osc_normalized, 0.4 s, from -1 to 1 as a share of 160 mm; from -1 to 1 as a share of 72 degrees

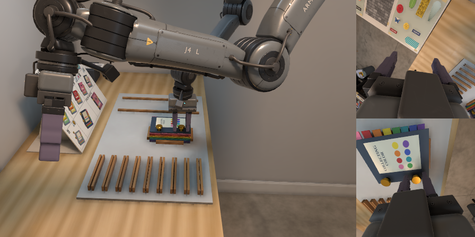R 177 -151 890, 0 -1 -100, -92 39 0, 35. L 635 266 1180, 25 28 -93, -12 -94 -31, 94. Base. Camera 657 779 1496, -39 -78 -48, -90 43 4

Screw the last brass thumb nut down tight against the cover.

[-0.002, -0.002, 0.000, -0.002, 0.003, 0.698, 0.26, 0.000, 0.000, 0.000, 0.000, 0.000, 0.000, -1.00, 0.000, 0.000, 0.000]
